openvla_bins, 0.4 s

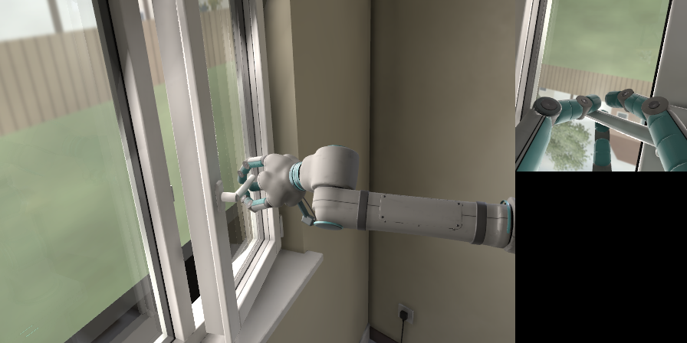R -19 36 1053, -58 14 80, -81 0 -59, 13, tips 0 -11 176, 15 8 179, -17 12 181. Camera 1883, -9 -92 -38

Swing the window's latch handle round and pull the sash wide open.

172 127 123 122 108 94 14 128 125 131 128 128 128 129 127 128
